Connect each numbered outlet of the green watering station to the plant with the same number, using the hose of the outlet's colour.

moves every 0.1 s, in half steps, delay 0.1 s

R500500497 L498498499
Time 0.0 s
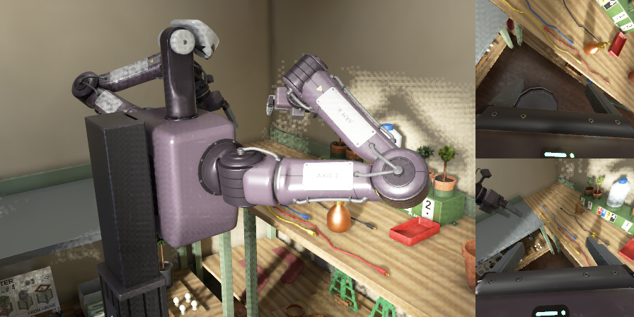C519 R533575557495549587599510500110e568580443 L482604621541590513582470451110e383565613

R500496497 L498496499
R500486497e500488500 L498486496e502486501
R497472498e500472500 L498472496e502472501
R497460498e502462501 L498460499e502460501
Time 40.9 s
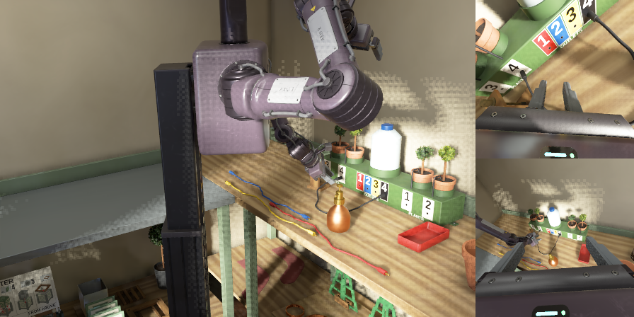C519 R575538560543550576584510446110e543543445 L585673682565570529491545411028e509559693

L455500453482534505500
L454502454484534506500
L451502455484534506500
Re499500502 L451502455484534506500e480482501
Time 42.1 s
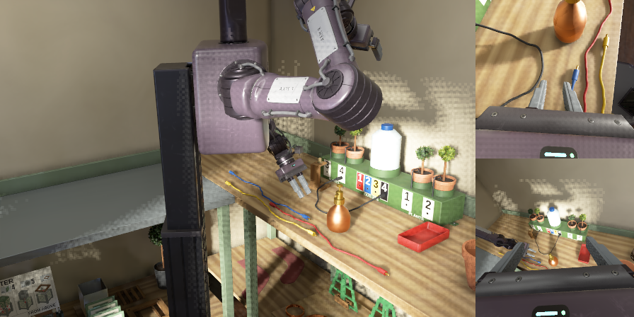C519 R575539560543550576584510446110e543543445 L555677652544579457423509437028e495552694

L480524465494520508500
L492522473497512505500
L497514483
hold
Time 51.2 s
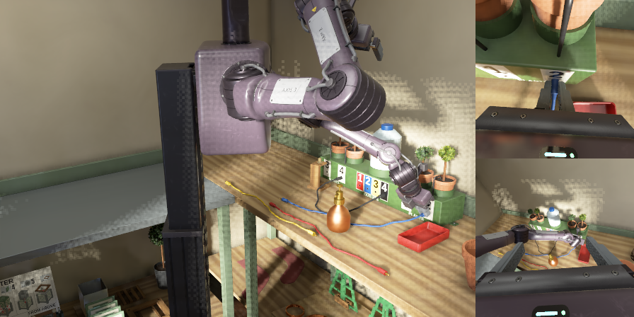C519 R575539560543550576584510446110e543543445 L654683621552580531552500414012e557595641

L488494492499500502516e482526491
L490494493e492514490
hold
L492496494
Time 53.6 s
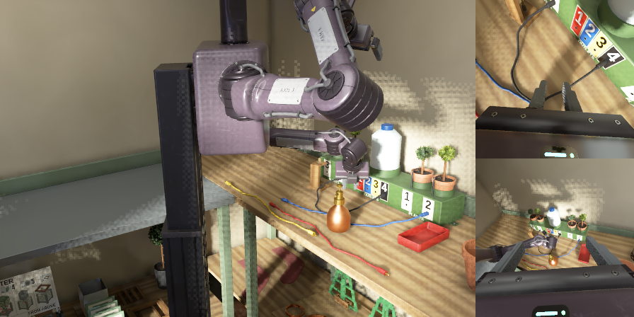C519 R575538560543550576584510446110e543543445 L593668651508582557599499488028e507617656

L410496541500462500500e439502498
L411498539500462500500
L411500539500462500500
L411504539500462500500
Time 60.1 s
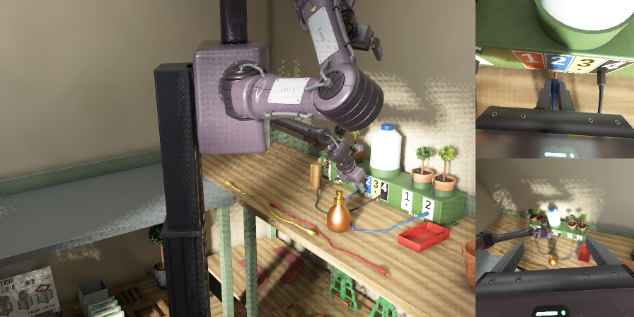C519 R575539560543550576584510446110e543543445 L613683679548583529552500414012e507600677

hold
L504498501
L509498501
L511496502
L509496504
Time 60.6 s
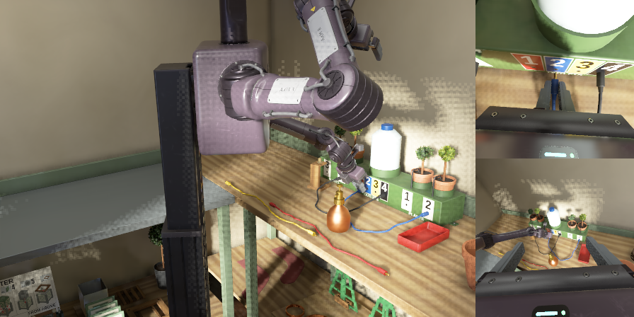C519 R575539560543550576584510446110e543543445 L615683679548583529552500415012e508600676

L508496506
L510496507499500497500
L512494511
L516492513501498496500
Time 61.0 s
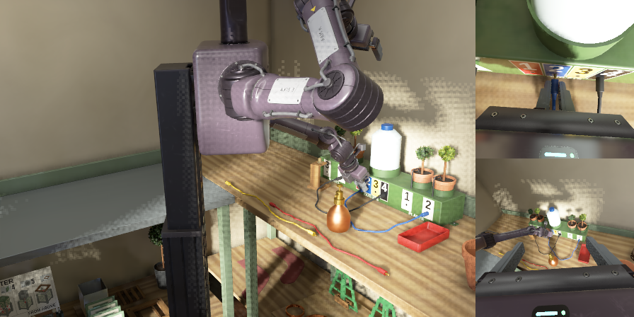C519 R575538560543550576584510446110e543543445 L616683680548583529552500414012e509600675

L520490516
L525490519504498493500
L527488521
L532486524504496491500
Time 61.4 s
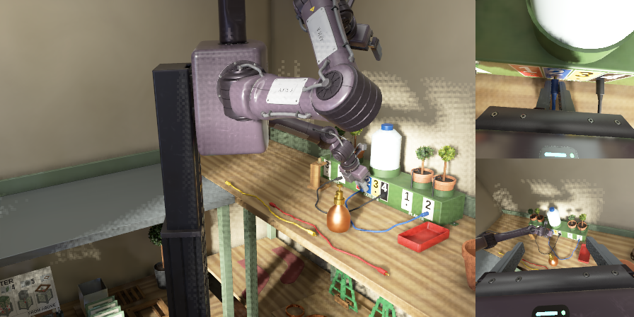C519 R574538560543549576584510446110e543543445 L617683681547583529552500414012e511601675

L536486529
L539484531503496488500
L539484531
L533486527
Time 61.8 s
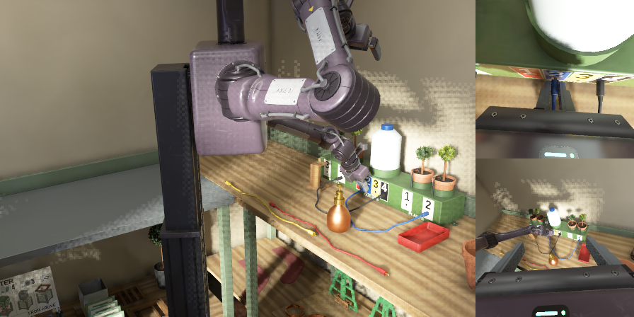C519 R574538559543549576584510446110e543543445 L618683682547583529552500415012e512601674

L519488515503498492500
L507492504502500494500
L498496499501500498500
L491498492500502500500
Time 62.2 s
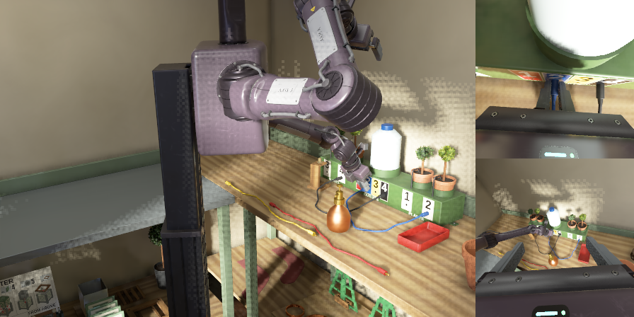C519 R575539560543550576584510446110e543543445 L619683682548583529552500415012e512601675

hold
L491498492
hold
hold
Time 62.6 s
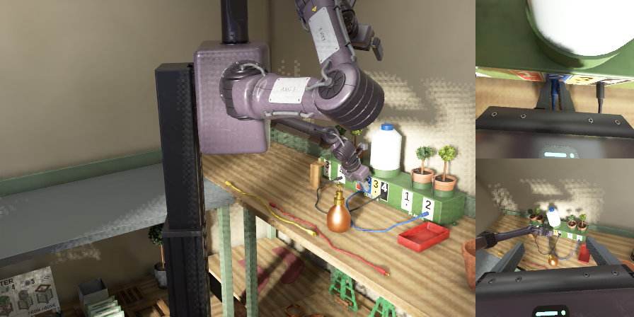C519 R575539561543550576584510446110e543543445 L619683682548583529552500414012e511600675

L493498493499502502516
hold
L494498494
hold
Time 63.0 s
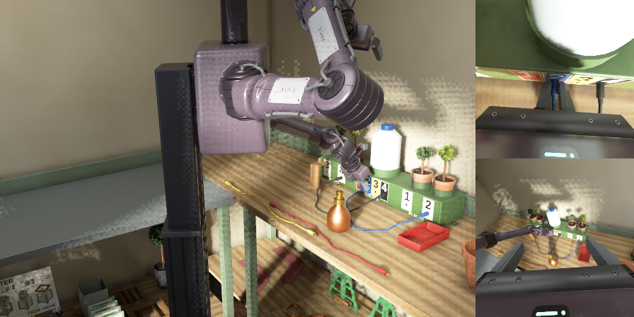C519 R575539560543550576584510446110e543543445 L619683682548583529552500414012e511600675

L496498495
L497494498
L489480495500498500500
L473466489500494500500e477494509
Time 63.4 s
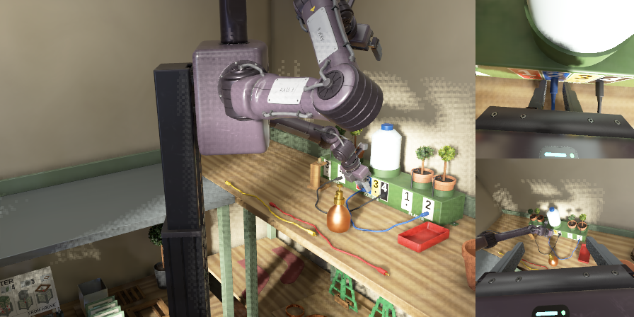C519 R575538560543550576584510446110e543543445 L618683681548583528551500414028e511600675

L458458487500484500500e468496508
L445460485501472498500e465500505
L438468485501466498500
L432478483503464499500
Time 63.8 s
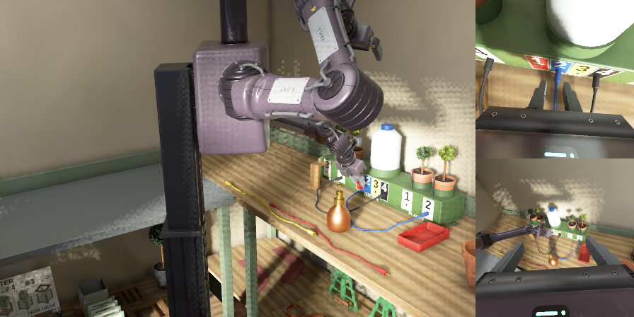C519 R575539560543550576584510446110e543543445 L610675679544583534561500421028e504599677

L430486482503462499500
L428492481501462498500
L428494481501464498500
L427496480503464499500
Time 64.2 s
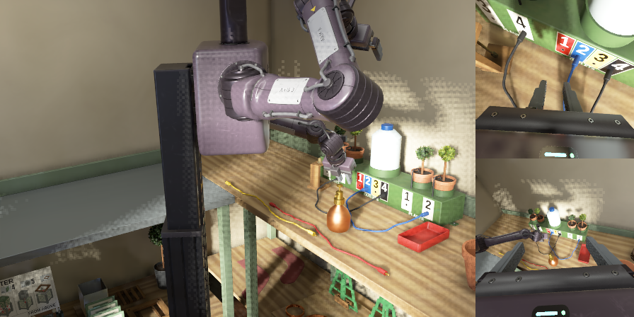C519 R575539560543550576584510446110e543543445 L595672675534582546580500441028e496601676

L426500482502462501500
L426502482502462501500
L426502482503464499500
L427502480503464499500
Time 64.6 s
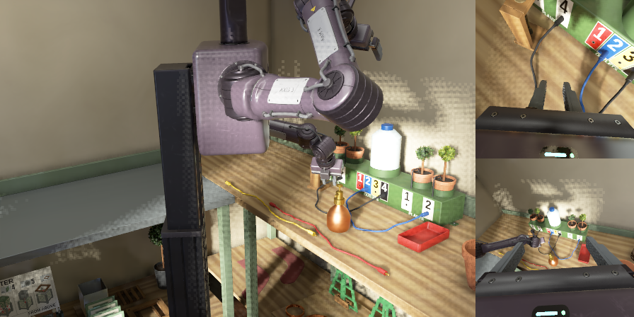C519 R575538560543550576584510446110e543543445 L577672670518581555595500469028e486604672

L425504479502464501500
L424504480502464501500
L424504480503464499500
L426506482503464499500
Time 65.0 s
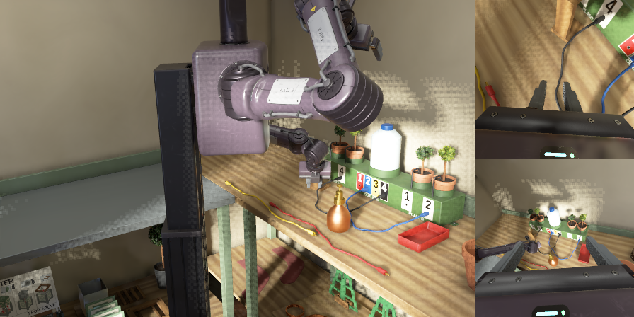C519 R575539560543550576584510446110e543543445 L563673667505581559600500492028e481606668

L426508482502462501500e476502486
L426510484502462501500e474500485
L425512486502464501500
L427514487502464501500
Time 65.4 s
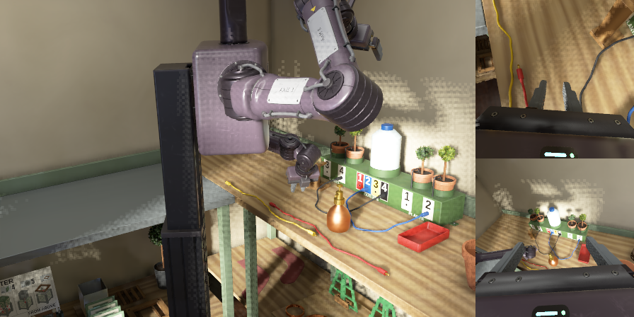C519 R575538560543550576584510446110e543543445 L547674663488580559598500520028e475605666

L431520492502466501500
L436524498502468501500
L453526505502478501500
L470524509502488501500
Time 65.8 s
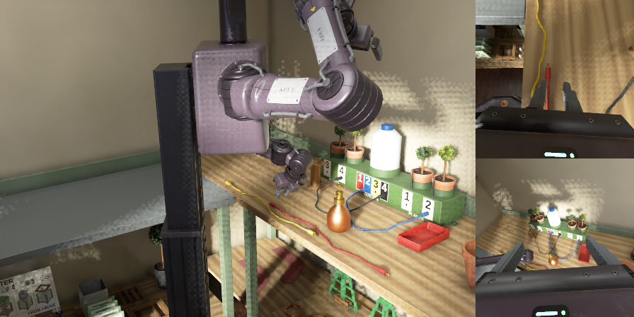C519 R575538560543550576584510446110e543543445 L531680661471579554588500547028e467605661

L487514508
hold
hold
L498498499
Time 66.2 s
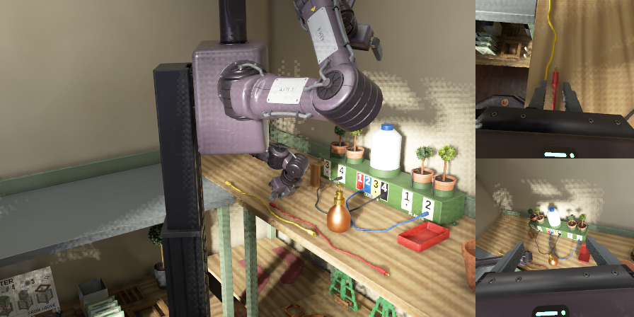C519 R575539560543550576584510446110e543543445 L529682662469579553587500550028e466605661

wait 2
L498504503500500500491
L494510508
L492516512
L491520513
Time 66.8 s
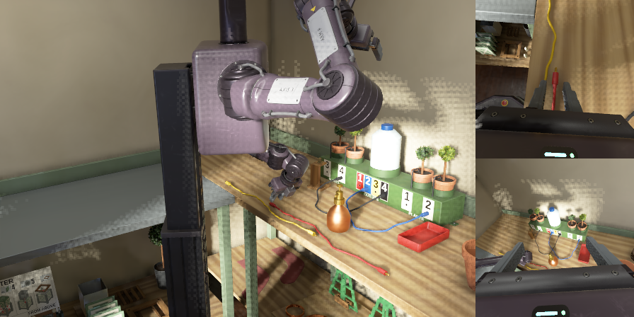C519 R575539560543550576584510446110e543543445 L528684664469579553587500550028e466605661

L491520513
L491520513
L492516512
L493512510
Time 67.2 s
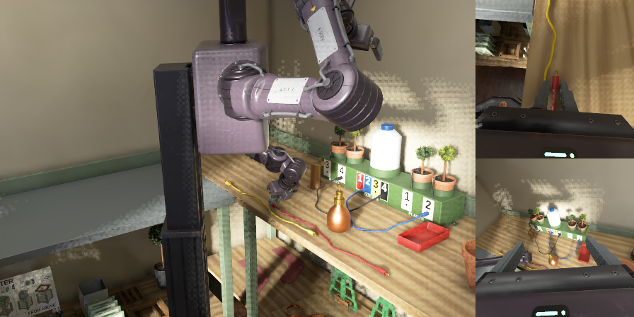C519 R575538560543550576584510446110e543543445 L527688666469579553587500550019e466605661

L496508507
L497506505
L496504502
hold
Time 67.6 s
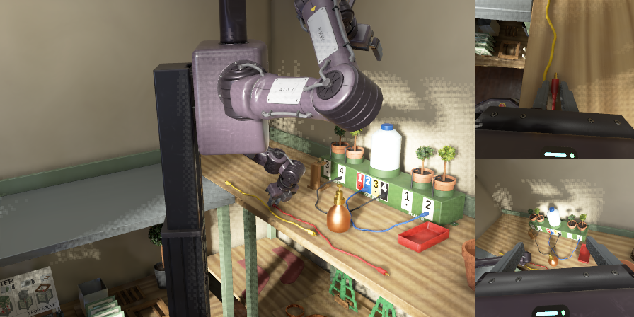C519 R575538560543550576584510446110e543543445 L526690668469579553587500550019e466604661

hold
hold
L499502504
hold
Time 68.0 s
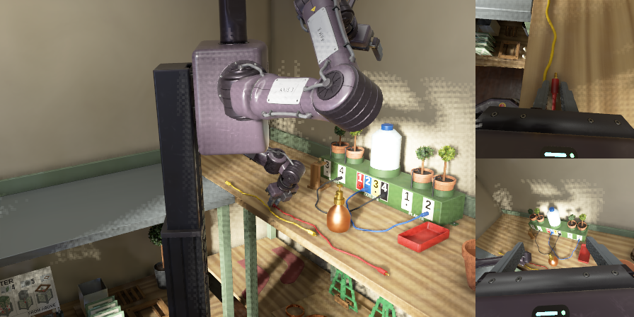C519 R575539560543550576584510446110e543543445 L526690668469579553587501550020e466605661

L501502503
L501502503
hold
hold
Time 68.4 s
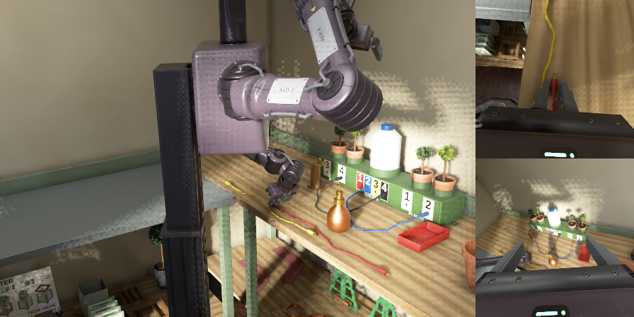C519 R575539560543550576584510446110e543543445 L526690668469579553587501550019e466605661

L498498499501500498481
hold
hold
hold
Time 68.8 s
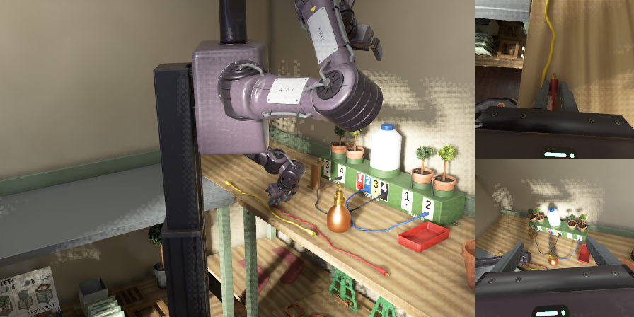C519 R575538560543550576584510446110e543543445 L526690668470579554587500550019e466604661

hold
hold
hold
hold
L498496499
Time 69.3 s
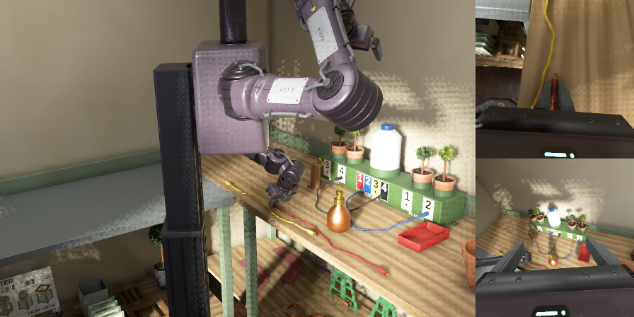C519 R575538560543550576584510446110e543543445 L526690668470579554587500550012e467604661

L500480500500504500500
L503460502500508500500
L512444503500518500500
L521440504500530500500
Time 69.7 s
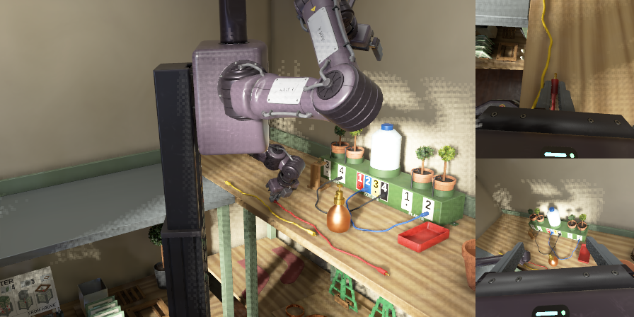C519 R575539560543550576584510446110e543543445 L527685669472579555589500546012e465603662

L537444510500536500500
L550454512500536500500
L562470515500536500500
L571484516500538500500
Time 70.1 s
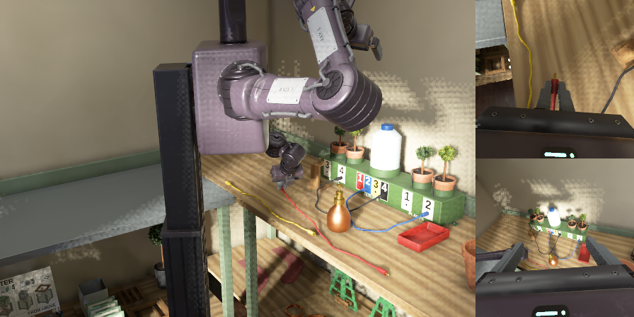C519 R575538560543550576584510446110e543543445 L536673671487579560598500520012e465597669

L573492517500538500500
L572496515498536499500
L572500515498536499500
L572500515500536500500
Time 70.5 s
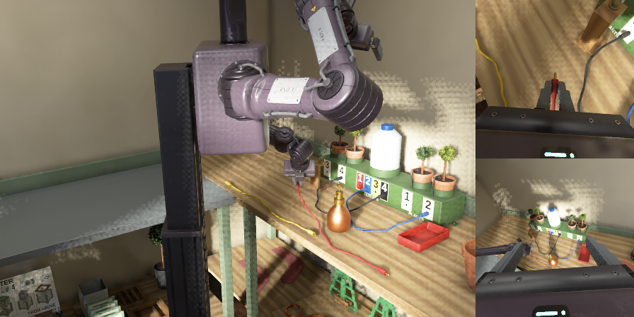C519 R575539560543550576584510446110e543543445 L555672675507579561599500489012e475595675

L574500516501538498500
L572502515498538499500
L571502516498536499500
L570502513498536499500
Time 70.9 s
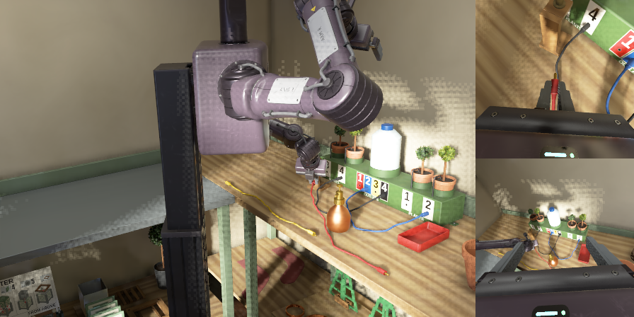C519 R575539560543550576584510446110e543543445 L569673678521579557594500465012e482593680

L572502515500538500500
L570506513500538500500e538484516
L569508515499536497500e532490510
L568512514498536499500
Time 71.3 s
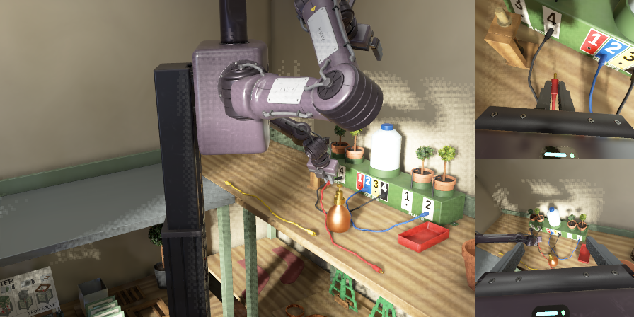C519 R575539560543550576584510446110e543543445 L585674682536579549580501440012e491588684

L568516514500538500500
L565518515500538500500
L558520515498534499500
L550522512498528499500
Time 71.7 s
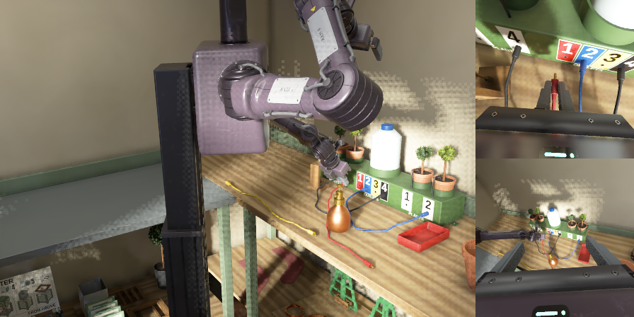C519 R575539560543550576584510446110e543543445 L600678685549579537560500420012e498588685

L538520511501516498500
L526514508501506498500
L512506503
hold
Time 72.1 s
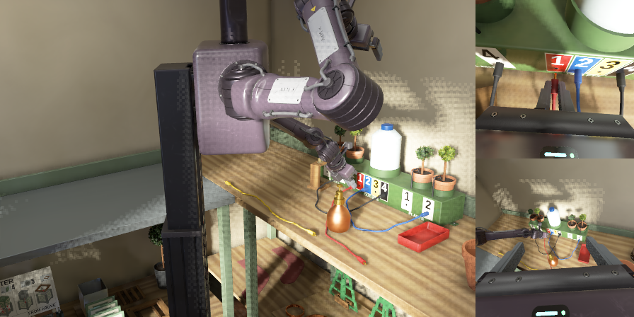C519 R575539560543550576584510446110e543543445 L608683688553579532552500414012e503592682

hold
hold
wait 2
L502498501
L505498503
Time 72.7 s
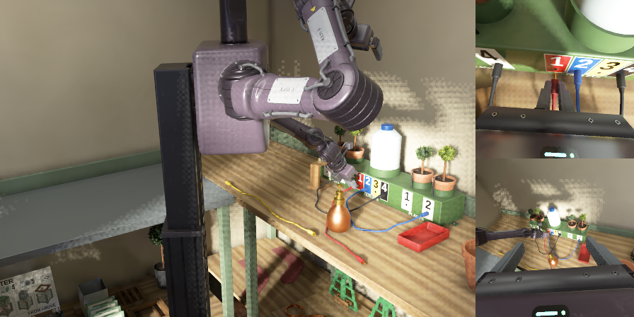C519 R575539560543550576584510446110e543543445 L608683688553579532552500414012e503592682

L507498504
L508498506
L510496507
L510494507
